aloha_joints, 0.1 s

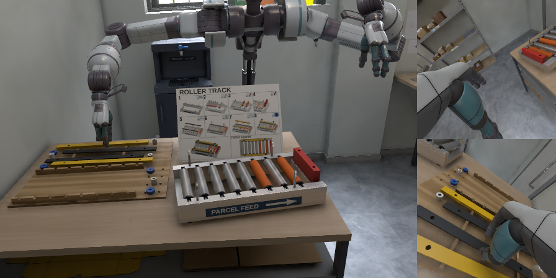R joints 126 106 -124 107 76 -42 8, 477 -674 919, -7 1 -100, 100 -4 -7, 15, tips 21 33 153, 23 83 155, 9 54 93. L joints 37 69 5 135 66 -94 40, 524 378 1180, 0 0 -100, -100 0 0, 119, tips 21 14 152, 30 -130 154, 6 -130 154. Torso joints 511. Base. Camera 1812 -272 1512, -91 1 -42, 4 100 -5
[0.641, 1.203, 0.088, 2.364, 1.146, -1.643, 0.701, 1.00, 0.021, 0.014, 0.152, 0.030, -0.130, 0.154, 0.006, -0.130, 0.154, 2.198, 1.854, -2.168, 1.860, 1.326, -0.733, 0.139, 0.12, 0.021, 0.033, 0.153, 0.023, 0.083, 0.155, 0.009, 0.054, 0.093, 0.511, 0.000, 0.000, 0.000]

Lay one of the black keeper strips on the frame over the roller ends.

[0.640, 1.204, 0.090, 2.366, 1.146, -1.644, 0.702, 1.00, 0.021, 0.014, 0.152, 0.030, -0.130, 0.154, 0.006, -0.130, 0.154, 2.194, 1.853, -2.170, 1.863, 1.314, -0.731, 0.152, 0.12, 0.022, 0.034, 0.153, 0.022, 0.082, 0.154, 0.009, 0.054, 0.093, 0.512, 0.000, 0.000, 0.000]
